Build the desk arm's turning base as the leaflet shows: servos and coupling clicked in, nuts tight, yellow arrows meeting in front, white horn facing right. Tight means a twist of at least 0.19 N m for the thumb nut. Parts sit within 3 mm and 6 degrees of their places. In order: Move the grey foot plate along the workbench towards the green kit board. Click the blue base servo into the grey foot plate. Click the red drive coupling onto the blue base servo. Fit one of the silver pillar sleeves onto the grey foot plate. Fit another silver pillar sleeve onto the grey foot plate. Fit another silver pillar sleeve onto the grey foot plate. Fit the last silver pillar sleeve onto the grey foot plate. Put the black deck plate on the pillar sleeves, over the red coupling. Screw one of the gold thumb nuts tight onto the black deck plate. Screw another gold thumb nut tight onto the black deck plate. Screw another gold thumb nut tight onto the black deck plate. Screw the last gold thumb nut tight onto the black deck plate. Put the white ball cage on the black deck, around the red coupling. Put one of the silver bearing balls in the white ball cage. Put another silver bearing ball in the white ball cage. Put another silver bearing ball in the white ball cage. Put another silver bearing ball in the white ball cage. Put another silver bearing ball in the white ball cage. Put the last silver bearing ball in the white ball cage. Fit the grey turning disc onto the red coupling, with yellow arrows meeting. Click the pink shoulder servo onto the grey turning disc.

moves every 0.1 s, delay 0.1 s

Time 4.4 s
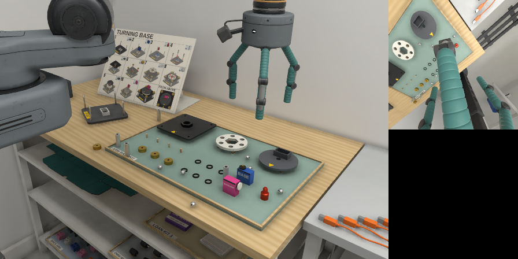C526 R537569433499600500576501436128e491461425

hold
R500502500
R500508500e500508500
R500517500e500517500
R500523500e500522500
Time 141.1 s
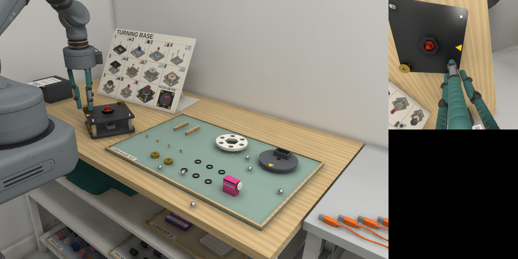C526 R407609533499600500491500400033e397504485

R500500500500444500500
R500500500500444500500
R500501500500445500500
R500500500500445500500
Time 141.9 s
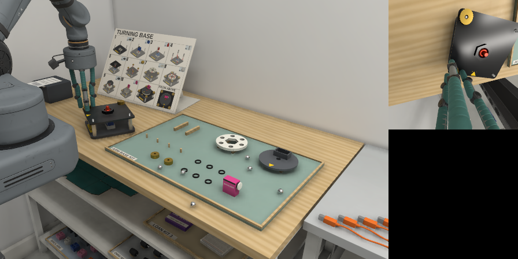C526 R407609533499600500600501500033e399501487

R500500500500445499500
R500500500500445499500
R500500500500444500500
R500499500500444500500e503499503
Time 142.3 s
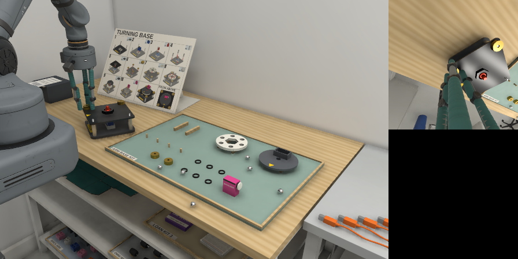C526 R407609533500600501568500574033e400499488

R500500500499445500500
R500500500500445500500
R500500500500445500500
R500500500500445500500
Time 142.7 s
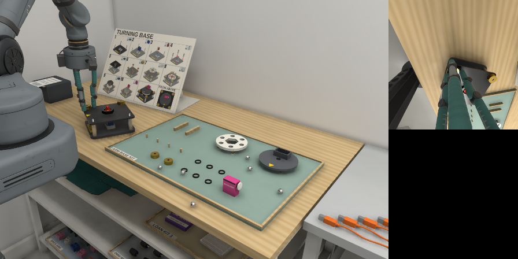C526 R407609533499600500492500600033e402497489

R500500500500445499500
R500500500500444500500e502498501
R500500501500448500486
R500500500500466500500
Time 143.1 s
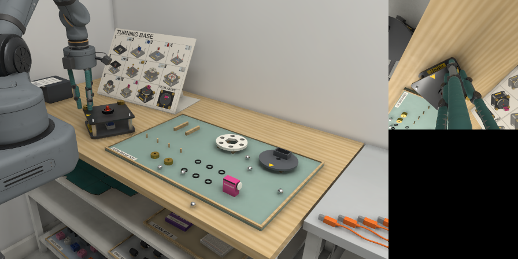C526 R407609533499600500422499563032e403497490

R500500500500485500500
hold
hold
R500500500500500500500
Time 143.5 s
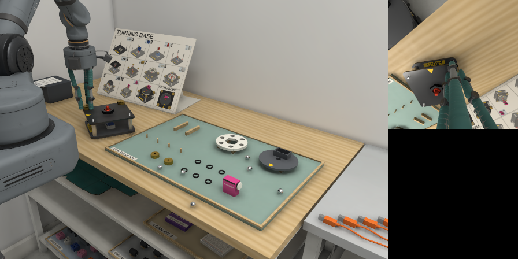C526 R407609533499600500414499552024e403496491

hold
R500500500500512500500
R500500500500535500500
R500500500500551500500
R500500500500555500500
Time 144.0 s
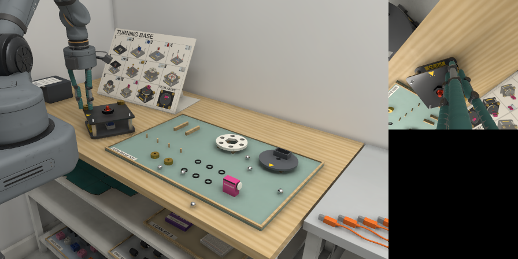C526 R407609533499600500436500577024e402497490

R500500500500555500500
R500500500500556500500e495504496
R500500500500557501500
R500500500500556501500
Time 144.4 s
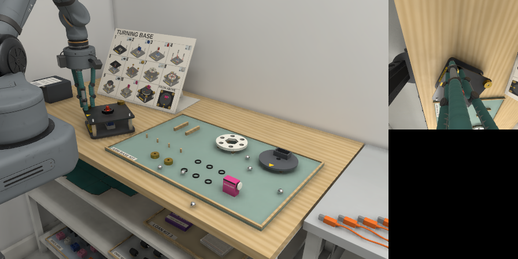C526 R407609533500600500514500599024e401498489

R500500500500555500500
R500500500500556500500
R500500500500556501500e497505496
R500500500500556501500
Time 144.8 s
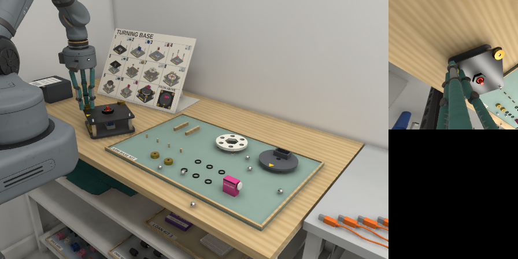C526 R407609533500600500583500556024e400500488

R500500500500556500500
R500500500500556500500
R500500500500556500500
R500500500500556500500
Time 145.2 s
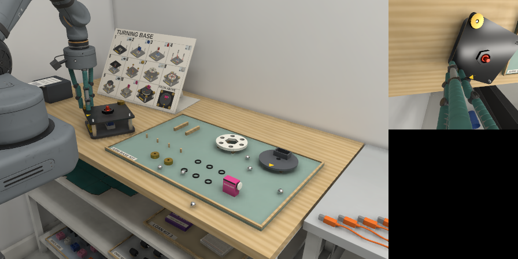C526 R407609533499600500597501477024e399501487

R500500500500556500500
R500500500500556500500e496506495
R500500500500556500500
R500501500500556500500
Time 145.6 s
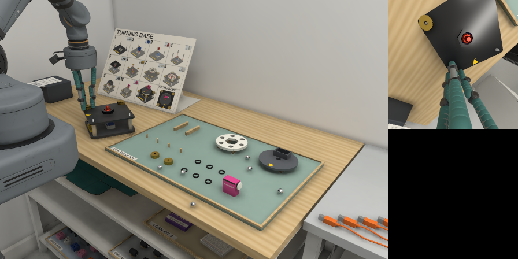C526 R407609533499600500548500412024e397504486

R500501500500556500500
R500501500500556500500
R500501499500556500500
R500501499500556500500
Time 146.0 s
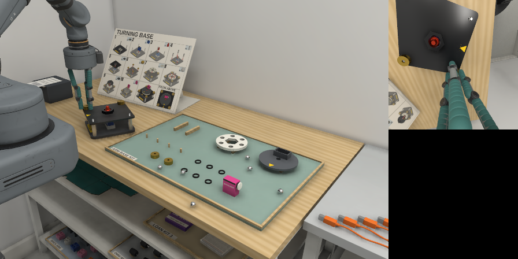C526 R407610533499600500467500406024e397505485

R500501499500555500500e497507495
R500501499500555500500
R500501499500556500500
R500501499500556500500
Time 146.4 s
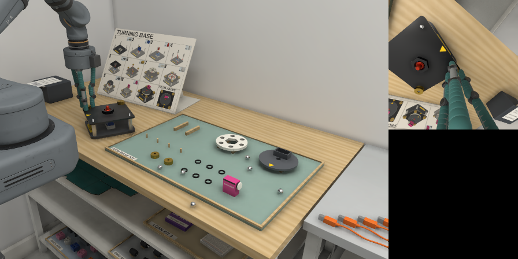C526 R407610533499600500408499460024e396508484

R500501499500532500510
R500501499500489500509
R500501499500458500500
R500500501501448500500
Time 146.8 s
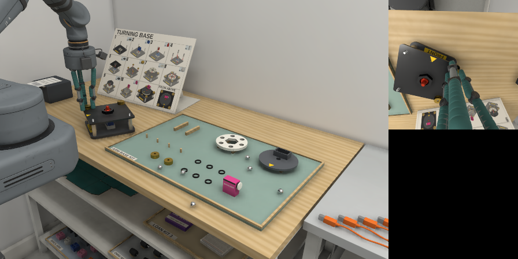C526 R407610533500600500402499479032e396507484

R500500501500446500500
R501500500500446500500e502498502
R500500501500447500500
R500500500500447500500
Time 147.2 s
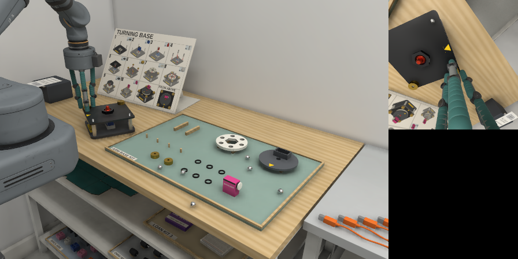C526 R407610533499600500447499415033e396506485

R500501500500446500500
R501500500500447500500
R501500501500447500500
R500501501500447500500e501499501
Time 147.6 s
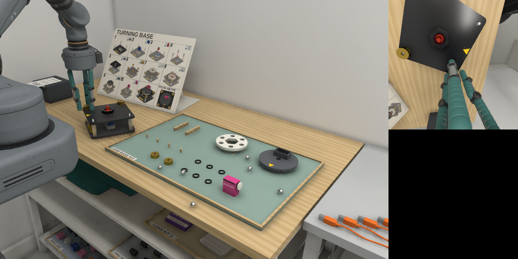C526 R407610533500600500523500403033e397503486

R499500501500446500500
R499500500500447500500
R501501500500447500500
R501501500500447500500
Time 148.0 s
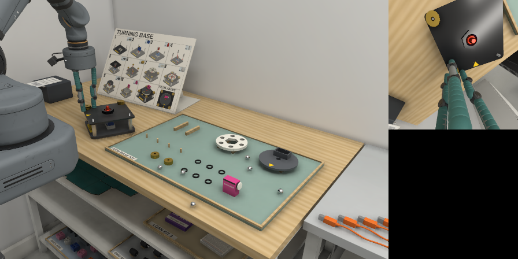C526 R407610533500600500586500449033e398502487

R501501500500447500500
R501501500500446500500
R502501501500446500500e502499501
R502501501500447500500
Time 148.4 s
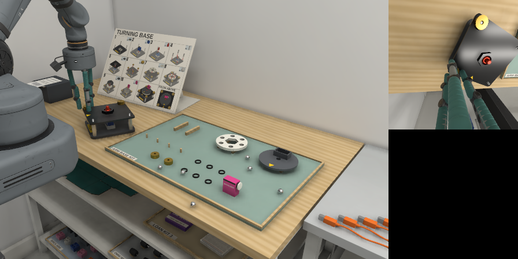C526 R407610533500600500597500525033e399500488

R500501501500447500500
R500502501500447500500
R500501501500447500500
R500501501500446500500
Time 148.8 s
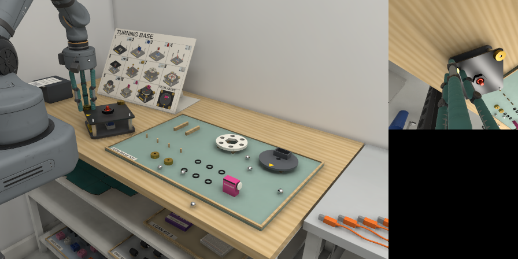C526 R407610533500600500550500586033e400499489

R500502501500447500500
R501502500500447500500e502499501
R502502500500447500500
R502502501501446500500
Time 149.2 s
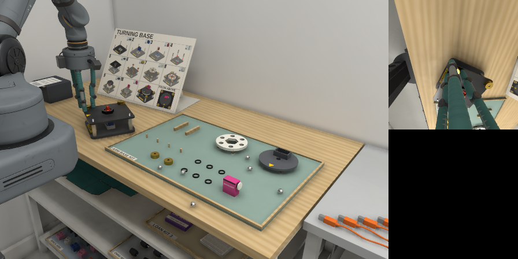C526 R406610533499600500473500596033e401498490

R502502502501457500486
R503502502501476500500
R502502502501491500500
hold
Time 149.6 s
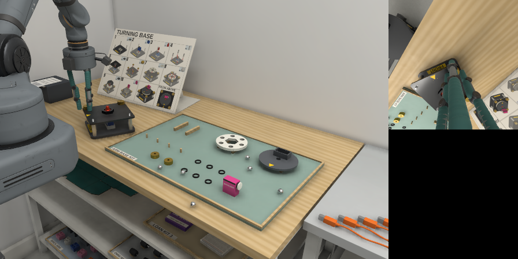C526 R407610533499600500430499571026e403497491

R500502500500500500500
hold
hold
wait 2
R500501500500522500500
